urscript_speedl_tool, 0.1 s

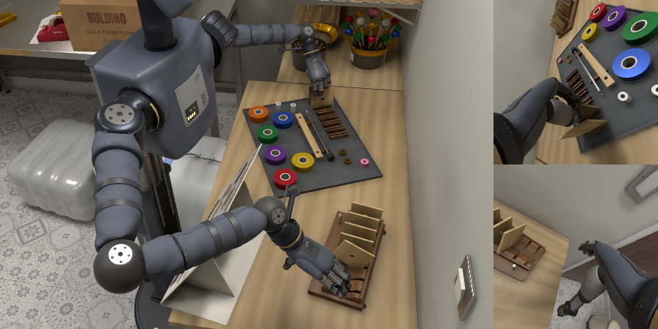R 115 959 618, 0 100 0, 92 0 -38, 96, tips 15 -23 117, 21 117 118, 4 118 119, -12 118 115, -28 114 95. L 215 1082 1502, 16 99 4, -23 0 97, 3, tips 15 -36 125, 24 -55 125, 7 -54 126, -10 -40 66, -22 -39 59. Base. Camera 1170, -3 69 72, 100 4 0

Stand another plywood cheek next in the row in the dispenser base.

speedl(in_tool([0.000, 0.000, 0.000, 0.00, 0.00, 0.00]), a=5) # right
rq_move(0) # right
set_thumb([0.000, 0.000, 0.000]) # right
set_index([0.000, 0.000, 0.000]) # right
set_middle([0.000, 0.000, 0.000]) # right
set_ring([0.000, 0.000, 0.000]) # right
set_little([0.000, 0.000, 0.000]) # right
speedl(in_tool([0.000, -0.001, -0.006, 0.00, 0.00, 0.00]), a=5) # left
rq_move(254) # left
set_thumb([0.004, -0.033, -0.008]) # left
set_index([0.000, 0.000, 0.000]) # left
set_middle([-0.005, 0.016, -0.004]) # left
set_ring([0.000, 0.000, 0.000]) # left
set_little([0.000, 0.000, 0.000]) # left
set_base([0.000, 0.000, 0.00])
